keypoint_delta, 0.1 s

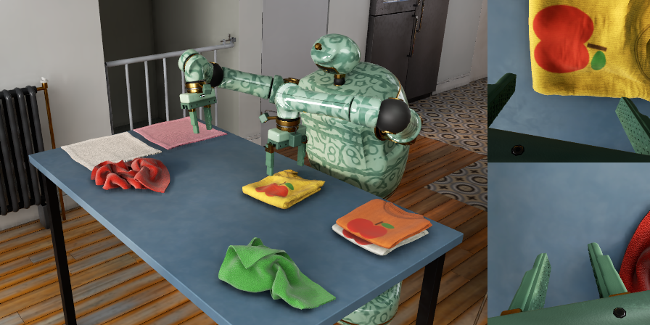R -132 593 1653, 13 98 -14, -75 0 -67, 42. L 127 639 1450, -1 100 0, 79 1 61, 110. Base. Camera 1553, 0 40 92, 100 0 0

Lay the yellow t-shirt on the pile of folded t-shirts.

R511505489499499503500500503 L505500490473499530526499469 B500500500
